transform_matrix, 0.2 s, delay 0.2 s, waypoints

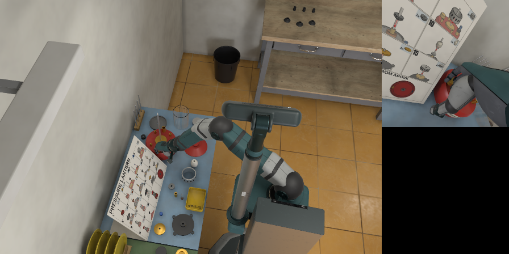R 297 593 89, 0 0 -100, 39 92 0, 47, tips 15 3 124, 16 87 126, 6 43 74. Base. Camera -653 230 1763, 57 13 -81, 21 -98 0
matrix: -0.919 0.393 0.000 0.297 0.393 0.919 -0.002 0.593 -0.001 -0.002 -1.000 0.089; gripper: 0.047; thumb: 0.015 0.003 0.124; index: 0.016 0.087 0.126; middle: 0.006 0.043 0.074
base: 0.000 0.000 0.000

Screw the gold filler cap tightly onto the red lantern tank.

matrix: -0.907 0.421 -0.001 0.308 0.421 0.907 0.001 0.612 0.001 0.001 -1.000 0.089; gripper: 0.052; index: 0.014 0.097 0.125; middle: 0.007 0.044 0.074
base: 0.000 0.000 -0.001
